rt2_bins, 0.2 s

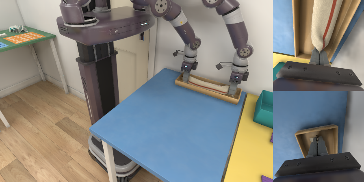R 320 272 25, -2 9 -100, -16 98 9, 6. L 562 316 25, 8 1 -100, -16 99 0, 6. Base. Camera 657 -536 518, -55 61 -58, 74 67 0

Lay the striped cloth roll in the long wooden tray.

0 128 129 127 128 128 128 241 127 128 127 128 128 128 245 128 128 128
